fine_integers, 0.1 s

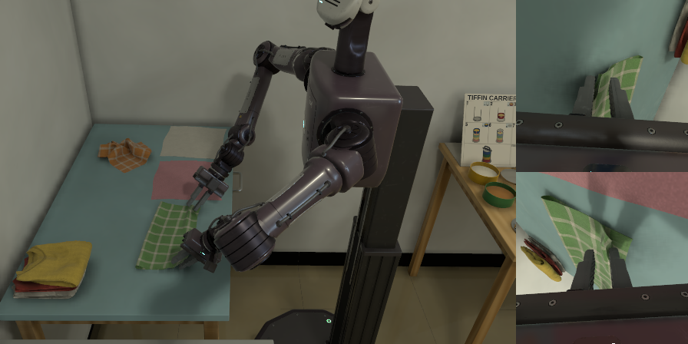R 458 -155 890, 58 46 -67, -77 4 -64, 18. L 472 105 891, 70 -12 -71, 71 -4 71, 18. Base. Camera 309 1056 1868, -4 -82 -57, -100 2 4
45770,-15470,88966,-17395,15221,-1901,1771,47247,10534,89117,18061,16496,6180,1773,0,0,0

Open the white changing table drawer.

45656,-15536,88987,-17399,15218,-1905,1771,47141,10458,89155,18062,16490,6181,1772,-12,-6,-2
